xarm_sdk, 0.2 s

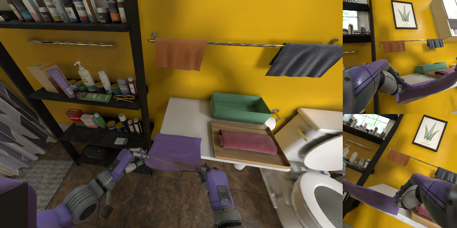R 345 -70 85, 62 28 -73, 76 0 65, 0, tips 17 40 125, 26 52 126, 4 46 125, -10 43 56. L 365 153 73, 54 -56 -63, -76 0 -65, 0, tips 15 -40 126, 26 -49 125, 5 -48 125, -10 -43 55. Base. Head 9 45. Camera 174 13 535, 70 11 -70, 16 -99 0
right.set_servo_cartesian([345.3, -69.9, 84.7, 138.4, -12.4, 100.9])
right.set_gripper_position(0)
right.move_thumb(16.9, 39.5, 125.5)
right.move_index(25.7, 51.8, 126.2)
right.move_middle(4.0, 46.5, 125.2)
right.move_ring(-9.9, 42.8, 55.7)
left.set_servo_cartesian([364.9, 153.0, 73.4, -134.4, -25.4, -113.5])
left.set_gripper_position(0)
left.move_thumb(15.5, -39.6, 125.7)
left.move_index(26.3, -48.8, 125.3)
left.move_middle(5.4, -47.6, 125.1)
left.move_ring(-9.9, -42.7, 55.4)
base.move(0.0, 0.0, 0.0)
head.move(9.2, 44.6)

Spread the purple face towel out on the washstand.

right.set_servo_cartesian([359.8, -69.2, 94.3, 141.0, -13.5, 100.9])
right.move_thumb(17.1, 62.3, 116.3)
right.move_index(21.3, 40.3, 121.8)
right.move_middle(5.0, 38.2, 119.9)
right.move_ring(-9.9, 42.9, 56.5)
left.set_servo_cartesian([375.5, 153.8, 82.0, -137.0, -26.3, -112.3])
left.move_thumb(17.4, -63.4, 116.6)
left.move_index(21.0, -38.3, 121.1)
left.move_middle(5.1, -39.2, 120.0)
left.move_ring(-9.9, -42.8, 55.3)
base.move(0.2, -0.3, 0.0)
head.move(9.3, 44.6)
